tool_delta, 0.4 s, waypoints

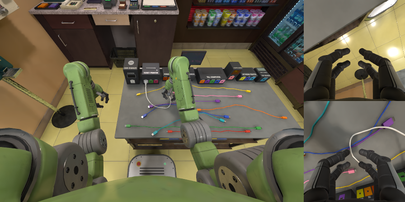R 123 595 404, 0 100 -2, -92 0 39, 21, tips 18 -18 146, 18 19 146, -18 19 146, -18 -19 146. L -309 584 350, 3 100 -2, -50 0 -86, 21, tips 18 18 147, 18 -18 146, -18 -18 147, -18 18 147. Base. Head 0 58. Camera 664, 0 85 53, 100 0 0

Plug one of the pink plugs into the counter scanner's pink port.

R499498500500500500499t500499500i500500500m500500500r500500500 L502499499500500500501t500501500i500500500m500500500r500500500 B500439499 E499500
